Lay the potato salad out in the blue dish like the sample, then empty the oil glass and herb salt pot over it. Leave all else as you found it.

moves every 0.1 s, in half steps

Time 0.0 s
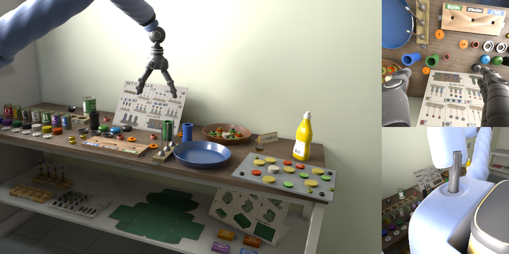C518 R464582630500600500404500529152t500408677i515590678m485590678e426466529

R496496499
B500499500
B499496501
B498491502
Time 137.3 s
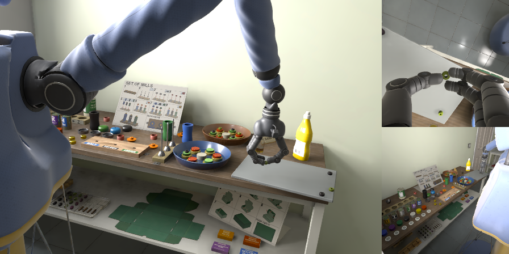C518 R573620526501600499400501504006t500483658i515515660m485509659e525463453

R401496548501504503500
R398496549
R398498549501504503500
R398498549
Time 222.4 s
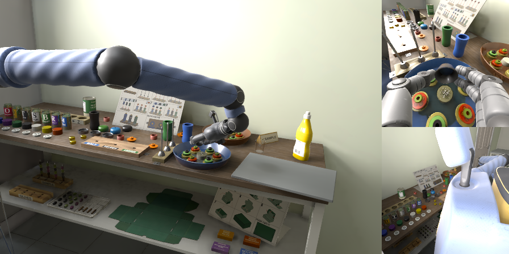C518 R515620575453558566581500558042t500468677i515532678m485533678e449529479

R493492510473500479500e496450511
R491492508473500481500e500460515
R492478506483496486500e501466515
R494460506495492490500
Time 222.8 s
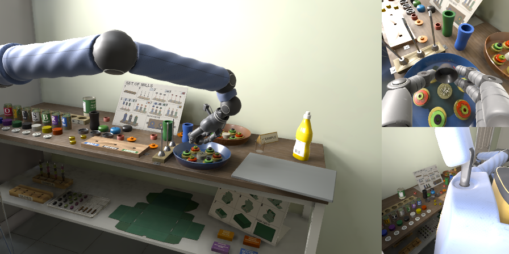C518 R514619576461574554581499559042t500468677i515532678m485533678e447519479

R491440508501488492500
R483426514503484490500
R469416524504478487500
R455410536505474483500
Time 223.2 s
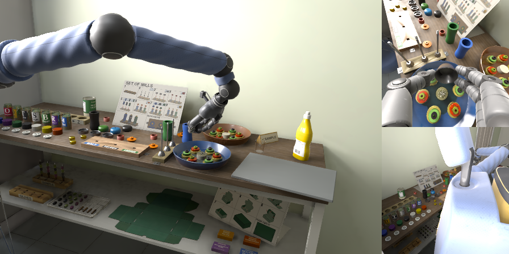C518 R512604579461577551573492568042t500468677i515532678m485533678e444507480

R438420550505470483500
R426438560505470483500
R417458568505472485500
R412470571505474485500
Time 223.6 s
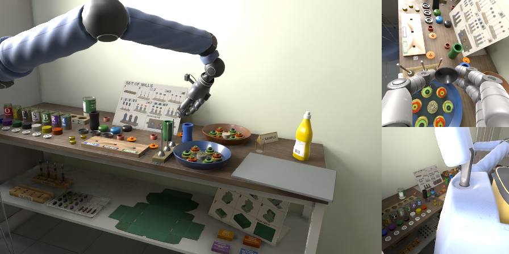C518 R497591590461581545555481581042t500468677i515532678m485533678e441497480

R410482572504476487500
R409490574504478487500
R409496574504478487500e511504518
R409496574504478489500e513502525
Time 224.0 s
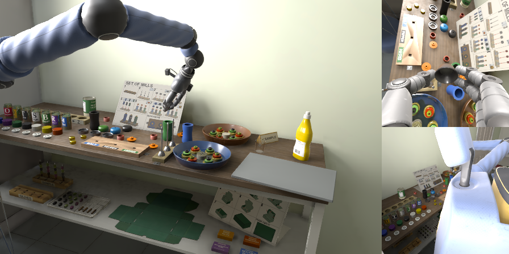C518 R479589605463584540538474589042t500468677i515532678m485533678e441496481

R409496574504478489500e516504528
R409498574504478487500e519508531
R408498571504478487500e522508536
R408498571504480489500e524510543
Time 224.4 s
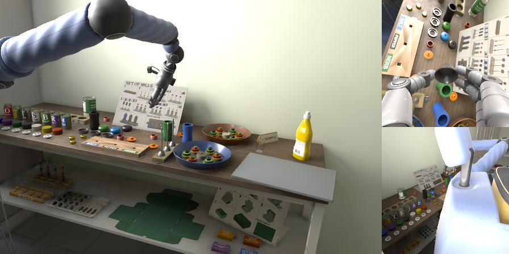C518 R460589621465586536521469593042t500468677i515532678m485533678e444496487

R410496572506480489500e522504549
R409496574506478487500e524506556
R410496572504478487500e526506563
R408498571504478487500e528512570
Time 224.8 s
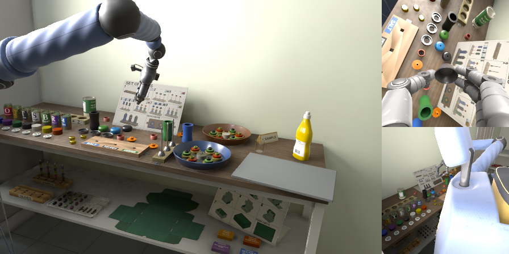C518 R441589636468589533503466594042t500468677i515532678m485533678e448497498

R410496572504478487500
R410496572504478489500
R408496571504478489500
R408498571504480487500
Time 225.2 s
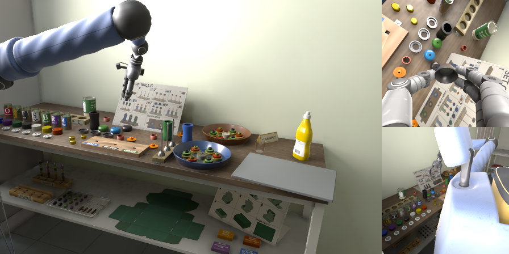C518 R423589652471591530484464592042t500468677i515532678m485533678e454499515

R409498570504480487500
R411496570506478487500
R411496570506478487500
R411498568504478487500
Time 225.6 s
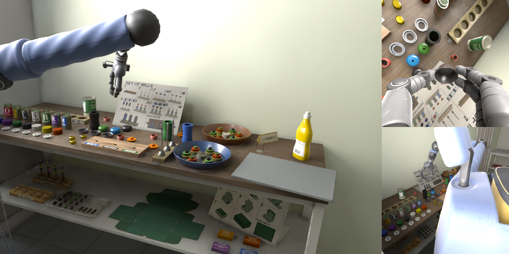C518 R404589667476593529467464587042t500468677i515532678m485533678e459506538

R425498558503482490500
R439496546502486492500e511574596
R446494537502488492500
R455496530502490492500
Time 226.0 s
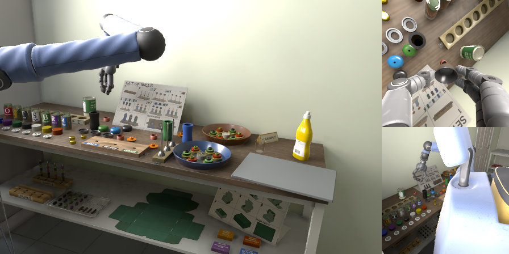C518 R391589678479594528455465582042t500468677i515532678m485533678e461522561

R471498520502494494500e499554554
R482496511e497526530
R487494507501498498500e498516518
R487496507e500514513
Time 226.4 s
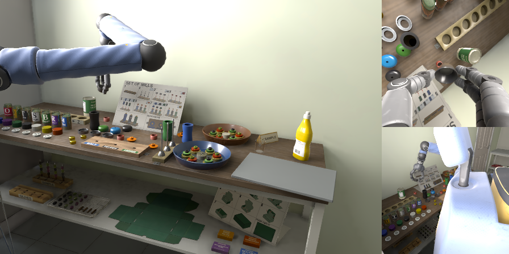C518 R386589681481594528451466580042t500468677i515532678m485533678e461532570

R489496507501498498500e496496511
R489496507501498498500e496484507
R487494508501496498500e496480507
R484494510e497492510
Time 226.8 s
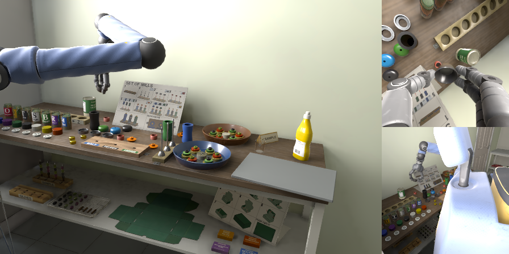C518 R384589683481594528449466579042t500468677i515532678m485533678e460528572

R487496508501498498500e497490510
R487496508501498498500e498486506
R487496507e495474503
R487494508502498501500e496478501
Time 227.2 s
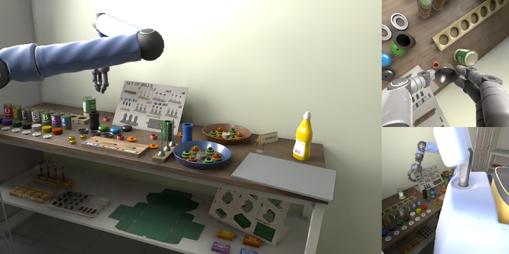C518 R382589685482594528447467579042t500468677i515532678m485533678e459520574

R487496507503496499500
R487496507
R487496507501498498500e494478505
R487496507501498498500e492474504
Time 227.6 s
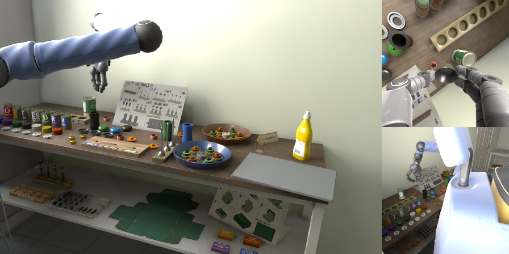C518 R380589687483594528446467577042t500468677i515532678m485533678e457512575

R482496511501496498500e487460508
R468496521501492496500e474432523
R456494532502488494500e462420540
R449496536502488492500e457428549
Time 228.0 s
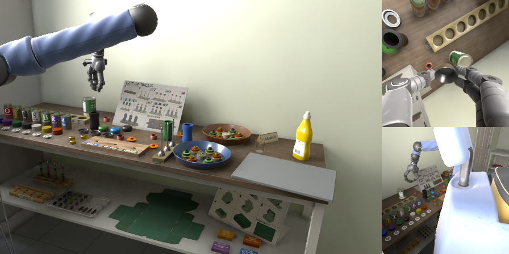C518 R374589691484595527440469574042t500468677i515532678m485533678e450496580

R445496541504488493500
R439496548504486493500
R431496552505482491500
R420496559504480489500
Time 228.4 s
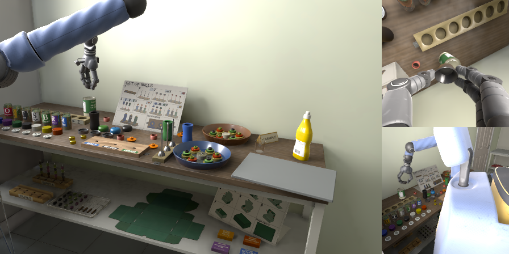C518 R362589702488595527431472567042t500468677i515532678m485533678e437480595

R414494567504480489500
R409496570504478489500
R409498570506478487500
R409500568506478487500
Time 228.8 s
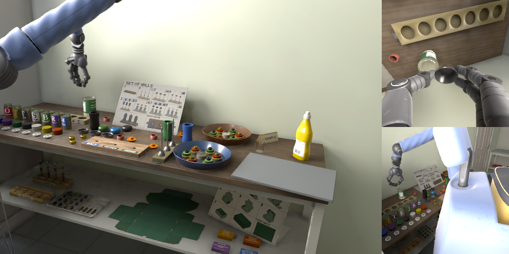C518 R343589717493596528419478555042t500468677i515532678m485533678e415467614

R412506566506476487500e415494588
R422528559507474485500e434524588
R436554549507474485500e438532583
R458576533507474485500e464554575
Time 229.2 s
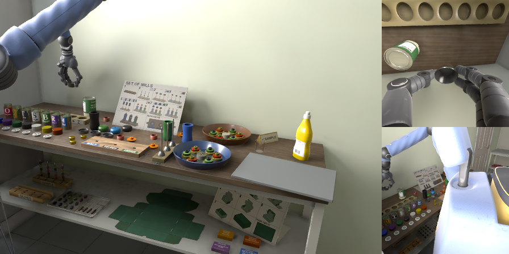C518 R327596730498596529409486539042t500468677i515532678m485533678e398467633

R474586517507476485500e482562564
R491590503506480487500e488556551
R496584499503482490500
R499574497503484490500
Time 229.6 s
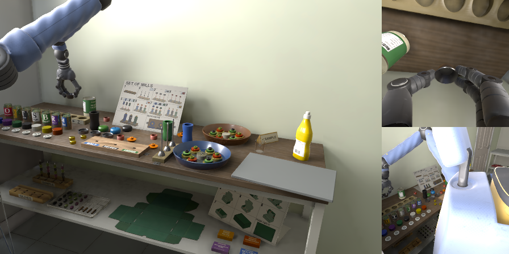C518 R324615732502595532403494524042t500468677i515532678m485533678e393477644

R499568496504486493500
R499558496504490495500
R499548497502492494500
R499538497501494496500
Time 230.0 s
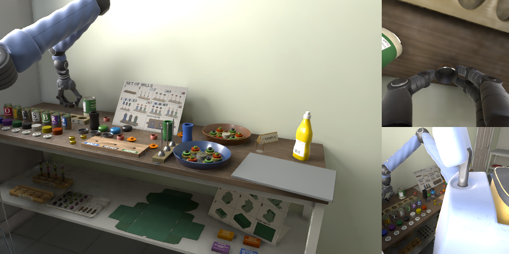C518 R324628732504594534401499515042t500468677i515532678m485533678e389482649

R499530497i500497500m500498500
R501520496t500502500i500499500m500499500
R499510497t500499500i500501500m500501500
R499504497t500498500i500502500m500502500
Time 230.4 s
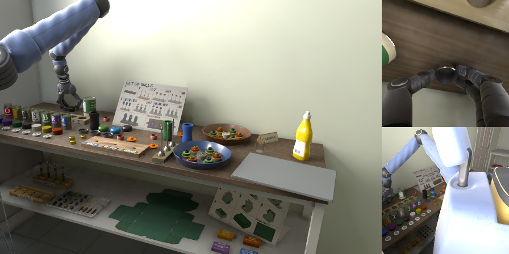C518 R324634732504594534401499514043t500467677i515533678m485533678e389485651

Rt500497500i500503500m500503500
Rt500496500i500505500m500504500
Rt500491500i500511500m500508500
Ri500513501m500506500
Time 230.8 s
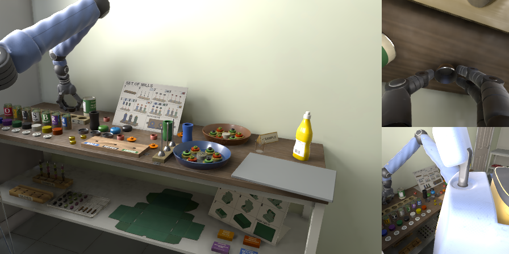C518 R324634732504594534401499514052t500462677i515535677m485538678e389485651

Ri500512501
Ri500510501
R496486499
R496470499
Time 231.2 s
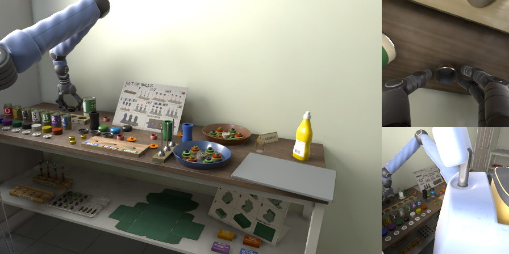C518 R324633732504594534401499514065t500457677i515546678m485541678e389485651

R497448497i500499500e523502486
R499432496i500495500e538506480
R501418492i500494500e529488474
R498408487e514466469
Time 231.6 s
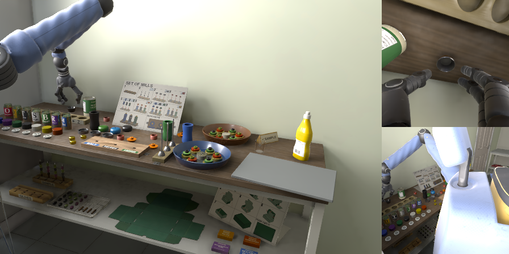C518 R324621732504594534401499514064t500457677i515544678m485541678e395483646

R495402484e511460466
R495404482
R495416482
R497428482
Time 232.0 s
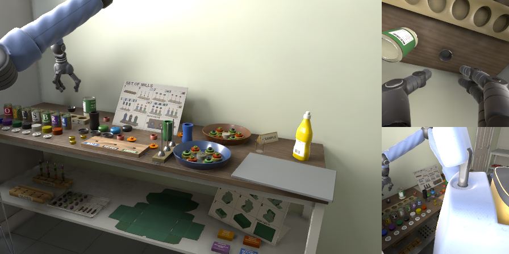C518 R323602728504594534401499514063t500457677i515542678m485541678e397473638

R498442487
R499454491
R498472493
hold
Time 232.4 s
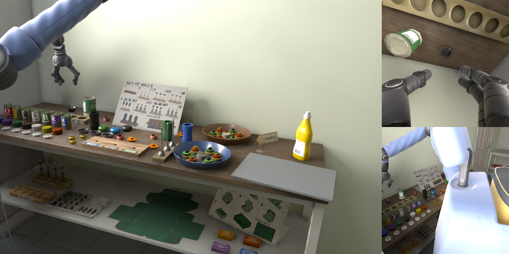C518 R323592726504594534401499514063t500457677i515542678m485541678e397468634

hold
hold
hold
hold
